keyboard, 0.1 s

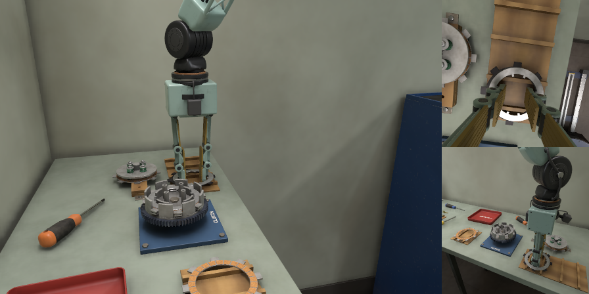R -76 362 861, 0 100 0, 97 0 23, 39. Base. Camera 395, 0 32 95, 100 0 0

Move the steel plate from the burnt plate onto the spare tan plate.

> r1 z10
